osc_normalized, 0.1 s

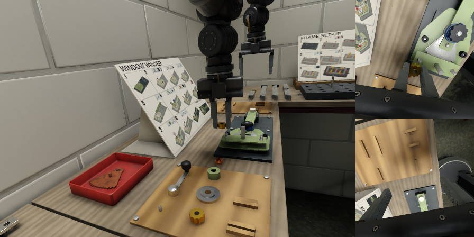R 484 -323 1033, 0 0 -100, -98 -20 0, 100. L 456 81 945, 0 1 -100, -94 -34 0, 22. Base. Camera 236 549 1126, 59 -75 -29, -80 -59 -11

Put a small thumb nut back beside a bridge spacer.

[0.000, 0.000, 0.000, 0.000, 0.000, 0.000, -0.82, -0.012, -0.024, 0.008, 0.000, 0.001, 0.228, 1.00, 0.000, 0.000, 0.000]
